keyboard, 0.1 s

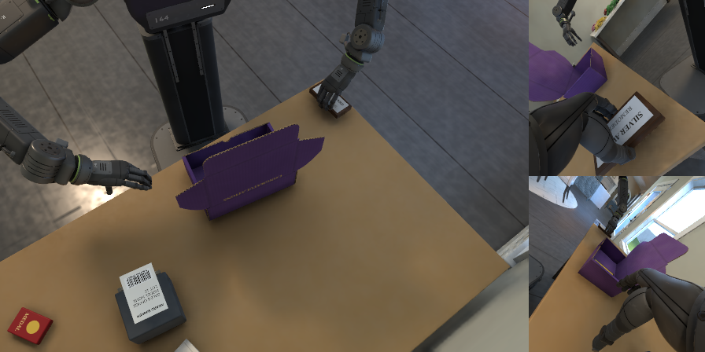R -311 896 451, 19 98 -6, 95 -17 26, 81, tips 13 -9 104, 18 87 105, 3 87 105, -11 88 102, -23 87 86. L 205 1000 793, 6 100 -7, 82 -1 58, 53, tips 13 -6 104, 18 -72 106, 3 -72 106, -11 -72 102, -23 -68 92. Base. Camera 1038, 1 88 47, 100 -1 0

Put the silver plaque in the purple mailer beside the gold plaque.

R> w1 L> a8 r14 s17 e1 x15
